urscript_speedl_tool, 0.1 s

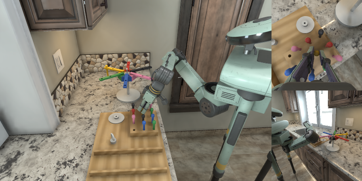R 29 557 722, -36 91 21, 52 0 86, 17. Base. Camera 654, -1 52 85, 100 2 0

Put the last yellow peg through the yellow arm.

speedl(in_tool([0.009, -0.001, -0.023, 0.00, 0.00, 0.00]), a=5)
rq_move(230)
set_base([0.000, 0.000, 0.00])
